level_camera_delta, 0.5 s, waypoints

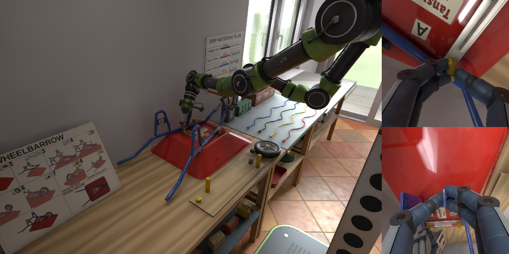R 202 555 1229, -25 93 -28, 75 0 -66, 0, tips 0 -7 145, 12 6 145, -12 6 145. L -28 595 1109, -16 99 5, -30 0 -95, 3, tips 0 21 142, 12 -1 146, -12 3 145. Base. Camera 730, 0 48 88, 100 -1 0

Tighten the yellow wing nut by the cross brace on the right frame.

R502502501500500499501t500525486i500476485m500474484 L500500496500550500497t500481493i500525485m500521487 B500500500
